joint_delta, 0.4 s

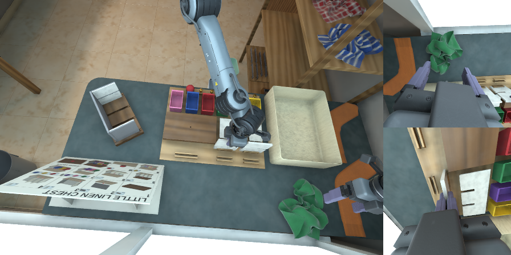R joints 0 17 -60 87 -26 -70 146, 209 -30 116, 1 0 -100, -87 -49 -1, 7. L joints -41 4 19 119 -30 -62 36, 224 351 222, 24 7 -97, 29 -96 0, 80. Torso joints 715. Base. Camera 506 -73 796, -35 -16 -92, -56 83 7

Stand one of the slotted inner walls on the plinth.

R470503544560466453496493 L500500500500500500500501 B500500500
